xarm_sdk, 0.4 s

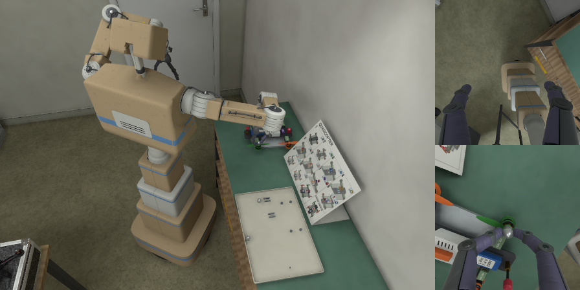R 278 -479 79, 0 0 -100, -78 63 0, 14, tips 0 -15 145, 0 15 146. L 383 143 280, 0 0 -100, 0 -100 0, 126, tips 0 75 146, 0 -74 147. Base. Camera -794 -727 1293, 60 28 -75, 41 -91 -1
right.set_servo_cartesian([277.8, -478.8, 78.9, -179.8, -0.1, -129.1])
right.set_gripper_position(95)
right.move_thumb(0.0, -15.4, 145.2)
right.move_index(0.0, 15.3, 145.7)
left.set_servo_cartesian([383.2, 143.4, 279.9, -179.9, 0.0, 0.0])
left.set_gripper_position(850)
left.move_thumb(0.0, 74.5, 146.0)
left.move_index(0.0, -74.1, 146.5)
base.move(0.0, 0.0, 0.0)

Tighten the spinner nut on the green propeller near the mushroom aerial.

right.set_servo_cartesian([278.6, -478.4, 79.2, -180.0, -0.2, -182.6])
right.set_gripper_position(0)
right.move_thumb(0.0, -3.9, 140.3)
right.move_index(0.0, -1.8, 138.1)
left.set_servo_cartesian([383.1, 143.5, 279.9, -179.9, 0.0, 0.0])
